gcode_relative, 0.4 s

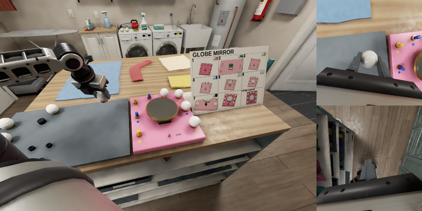R 271 -401 1012, 15 -9 -98, -50 -87 0, 0. L 365 454 1021, 32 12 -94, 34 -94 0, 43. Base. Head 28 43. Camera 113 39 1350, 65 34 -68, 47 -88 0

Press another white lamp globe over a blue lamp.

T2 G91 G1 X77.3 Y-60.4 Z-0.5 A0.0 B0.0 C0.0 S32.5
